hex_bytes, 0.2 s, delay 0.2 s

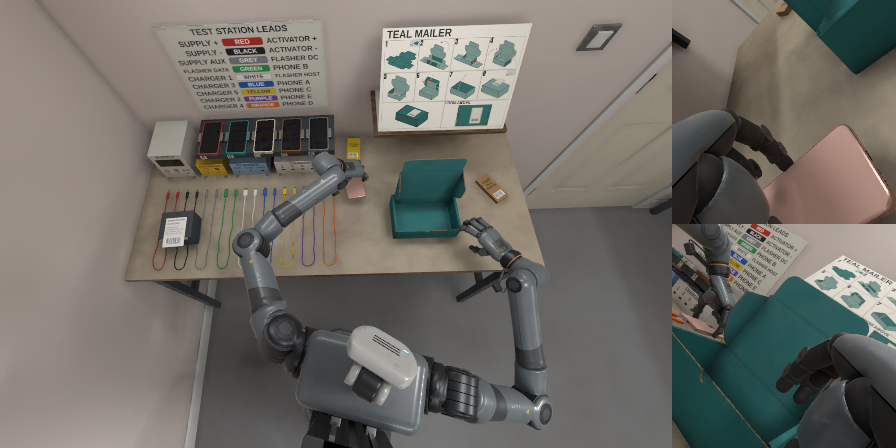R 410 1004 391, -30 81 50, -44 -59 68, 67, tips 17 5 124, 27 88 125, 6 89 125, -16 88 121. L 33 1066 663, -3 98 21, -94 4 -33, 45, tips 15 -3 124, 27 -85 125, 6 -44 64, -13 -42 57. Base. Camera 1940, -3 91 41, 100 3 0

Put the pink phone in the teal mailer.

74984582F8407B496326B80080080080080080080080080080080080085E94B657800800800B05800800800800800800800800800800800800800800800
